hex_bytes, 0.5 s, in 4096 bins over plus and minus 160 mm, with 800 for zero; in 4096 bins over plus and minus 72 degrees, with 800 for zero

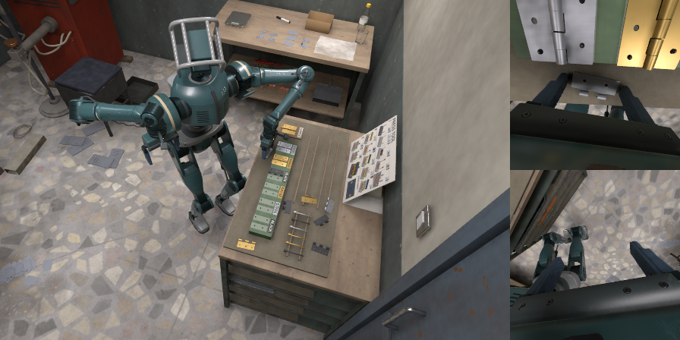R -308 967 806, 0 100 0, -77 0 -64, 110. L 134 1290 1122, 1 100 0, -44 1 -90, 87. Base. Camera 1317, 4 79 61, 100 -5 0

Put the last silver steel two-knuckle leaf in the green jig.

80080080080080080000080080382A7FE7FA801737800800800
